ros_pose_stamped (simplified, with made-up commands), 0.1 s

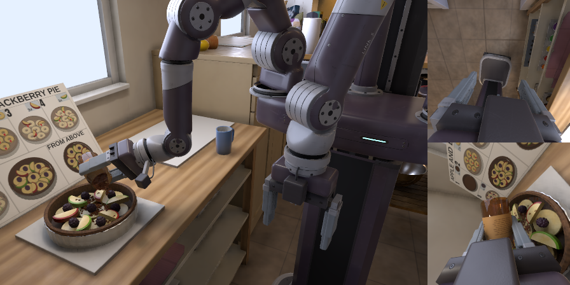R 436 -475 126, 61 -70 -37, -56 -5 -83, 52. L 350 0 143, 0 0 -100, 0 -100 0, 94. Base. Camera 781 128 502, -74 -53 -42, -58 81 0
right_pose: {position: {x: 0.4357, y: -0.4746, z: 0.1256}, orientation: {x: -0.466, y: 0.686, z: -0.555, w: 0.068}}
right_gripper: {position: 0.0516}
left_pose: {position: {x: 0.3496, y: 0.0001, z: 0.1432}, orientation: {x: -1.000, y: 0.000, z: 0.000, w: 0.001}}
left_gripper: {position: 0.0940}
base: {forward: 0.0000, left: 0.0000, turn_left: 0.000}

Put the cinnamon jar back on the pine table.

right_pose: {position: {x: 0.4381, y: -0.4847, z: 0.1227}, orientation: {x: -0.402, y: 0.724, z: -0.548, w: 0.118}}
right_gripper: {position: 0.0422}
left_pose: {position: {x: 0.3503, y: 0.0023, z: 0.1429}, orientation: {x: -1.000, y: 0.000, z: 0.001, w: 0.000}}
base: {forward: 0.0002, left: 0.0002, turn_left: 0.000}
